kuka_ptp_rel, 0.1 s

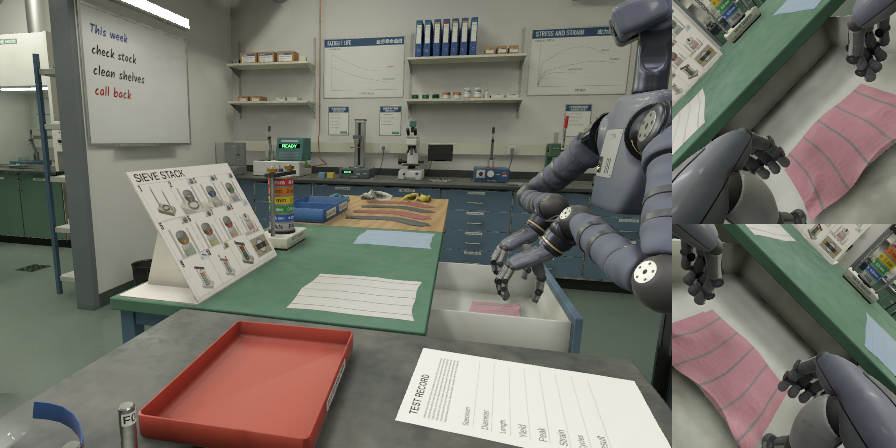R joints 37 42 -92 140 -1 -89 82, 305 -84 782, 0 1 -100, 98 21 0, 50, tips 15 14 125, 21 79 125, 4 79 125, -13 80 122, -27 81 110. L joints 13 44 -68 141 -5 -87 64, 306 106 784, 0 1 -100, -98 20 0, 50, tips 15 -15 124, 21 -79 125, 4 -79 126, -12 -79 122, -27 -82 110. Torso joints 673. Base. Camera 465 1261 1150, 26 -95 -18, -97 -26 1

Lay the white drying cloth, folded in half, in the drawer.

R: PTP_REL {A1 1.14, A2 -0.07, A3 1.25, A4 0.54, A5 2.09, A6 -0.62, A7 -0.59}
R: GRIP(50.1)
L: PTP_REL {A1 1.26, A2 -0.45, A3 1.09, A4 0.51, A5 1.96, A6 -1.28, A7 -0.71}
